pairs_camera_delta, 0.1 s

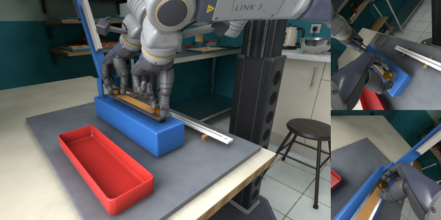R -139 -62 617, 2 93 37, -78 -22 59, 30, tips 15 24 125, 24 69 126, 7 69 125, -10 41 64, -22 39 58. L -11 -5 476, 2 93 38, 29 36 -89, 30, tips 15 -24 124, 24 -69 125, 6 -69 126, -10 -40 64, -21 -38 58. Base. Camera 286, -1 -93 -38

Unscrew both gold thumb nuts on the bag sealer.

R: position x=-2 y=-1 z=+1 rotation rx=+0.5 ry=+25.9 rz=+10.5 grip=+1 thumb thumb_x=+0 thumb_y=+0 thumb_z=+0 index index_x=+0 index_y=+1 index_z=+0 middle middle_x=+0 middle_y=+0 middle_z=+0 ring ring_x=+0 ring_y=+0 ring_z=+2 little little_x=+1 little_y=+0 little_z=+1 | L: position x=-2 y=+0 z=+0 rotation rx=+0.1 ry=+25.4 rz=+10.7 grip=+1 thumb thumb_x=+0 thumb_y=+0 thumb_z=+0 index index_x=+0 index_y=+1 index_z=+0 middle middle_x=+0 middle_y=-1 middle_z=+0 ring ring_x=+0 ring_y=+0 ring_z=+2 little little_x=+0 little_y=-1 little_z=+1 | base forward=+0 left=+0 turn_left=+0.0
